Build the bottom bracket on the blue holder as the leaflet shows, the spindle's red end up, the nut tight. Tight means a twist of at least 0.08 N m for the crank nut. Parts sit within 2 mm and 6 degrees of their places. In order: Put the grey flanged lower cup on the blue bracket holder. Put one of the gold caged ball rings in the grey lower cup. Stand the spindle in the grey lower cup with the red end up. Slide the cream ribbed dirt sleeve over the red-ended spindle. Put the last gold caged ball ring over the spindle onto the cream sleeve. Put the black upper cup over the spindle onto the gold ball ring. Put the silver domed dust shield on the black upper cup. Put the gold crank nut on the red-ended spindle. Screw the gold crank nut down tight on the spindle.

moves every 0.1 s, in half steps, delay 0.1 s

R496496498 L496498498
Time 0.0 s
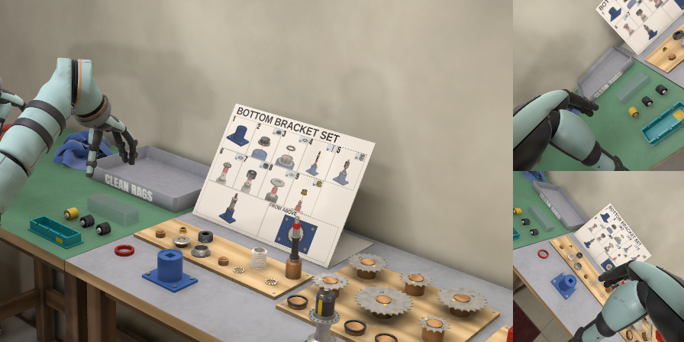C520 R442635617500600500556500583081t513490603i518589604m503590605e401631543 L374652704500600500444500417081t513510603i518411604m503410605e297616723

B501498499
L497496501 B503492495
L500496500 B506484489
B509477484
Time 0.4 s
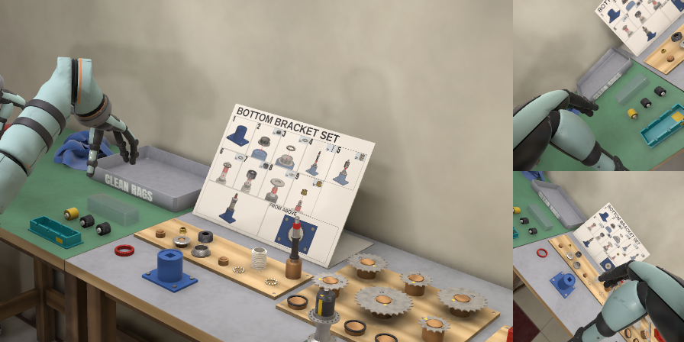C520 R445635614500600500557500582081t513490603i518589604m503590605e404631541 L378651702500600500443500418081t513510603i518411604m503410605e303616722

B511470479
B514462474
B516456470
B517451467
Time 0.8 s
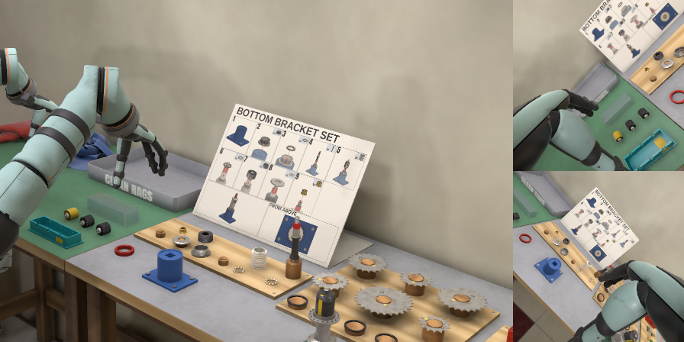C520 R462635599500600500563500577081t513490603i518589604m503590605e415631529 L403652692500600500437500423081t513510603i518411604m503410605e328616718

B519446463
B521441460
B522438458
B522436457
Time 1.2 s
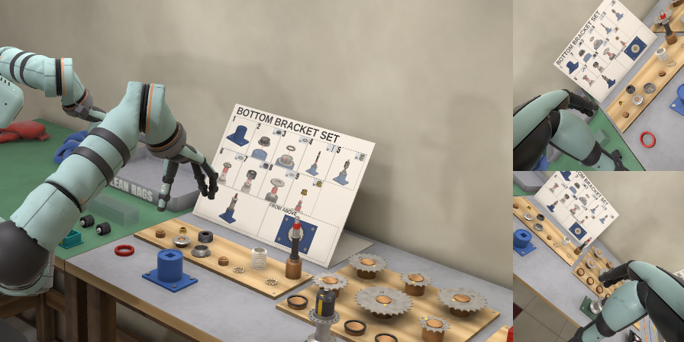C520 R483635576500600500571500570081t513490603i518589604m503590605e427631515 L434652675500600500429500430081t513510603i518411604m503410605e357616710

B522435456
B522435456
B522436457
B522438458
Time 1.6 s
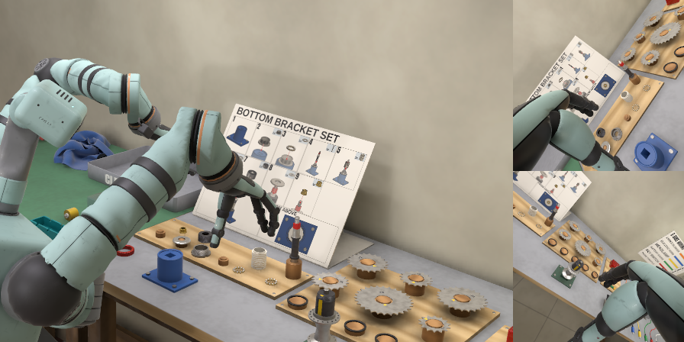C520 R509635539499600500581500559081t513490603i518589604m503590605e445632484 L476652644500600500419500441081t513510603i518411604m503410605e410616689

R496496504 B521440460
B519444462
B518449465
B517454469
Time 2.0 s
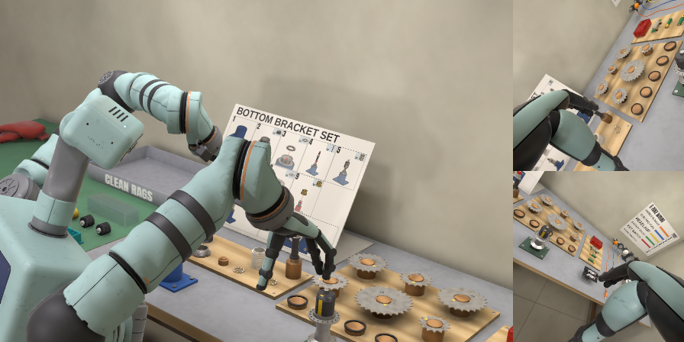C520 R526636508499600500587500549081t513490603i518589604m503590605e455631461 L505652616499600500413500451081t513510603i518411604m503410605e444616669

B515460473
B512467477
B509474482
B507481487
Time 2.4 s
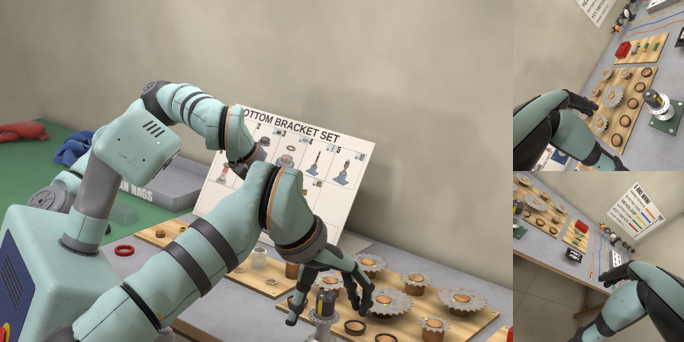C520 R534636489499600500591500542081t513490603i518589604m503590605e460631447 L521652598499600500409500458081t513510603i518411604m503410605e463616655

B504489493
hold
hold
hold
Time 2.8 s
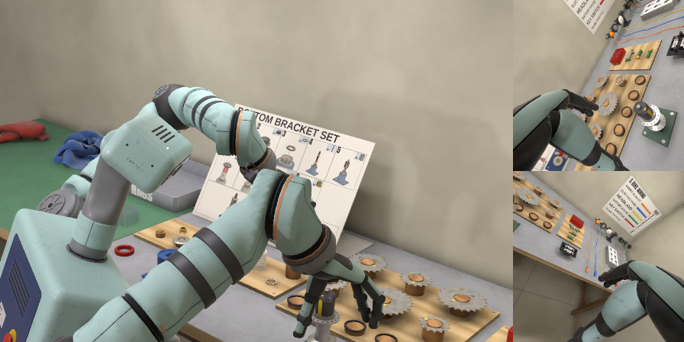C520 R535635485499600500591500541081t513490603i518589604m503590605e460631444 L523652595500600500409500459081t513510603i518411604m503410605e467616652

hold
hold
hold
R496494500 L496498502
